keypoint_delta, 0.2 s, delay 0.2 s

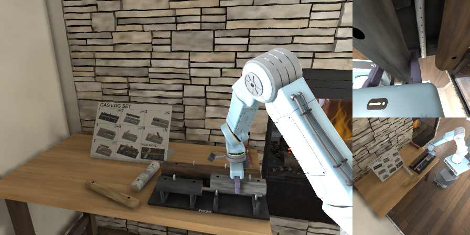R 217 514 750, 11 99 -2, 20 -1 98, 55. Base. Camera 615, -1 33 94, 100 2 0

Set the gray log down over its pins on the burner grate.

R499502502503500507499501488 B500500500
